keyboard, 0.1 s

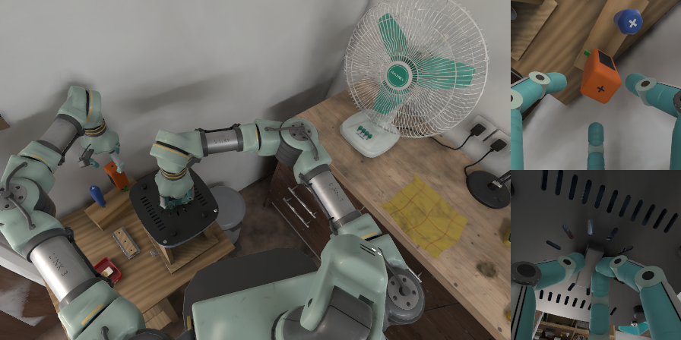R -121 772 383, -5 100 -3, 44 0 -90, 8, tips 0 -21 147, 8 4 145, -1 6 141. L -337 802 518, 0 100 0, -93 0 -37, 66, tips 0 41 147, 36 -20 147, -35 -20 147. Base. Camera 1066, 11 83 54, 99 -13 0

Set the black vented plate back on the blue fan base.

R> d1 f1 s1 z10 thumb 0 -2 1 index -2 -1 -5 L> a1 f10 w2
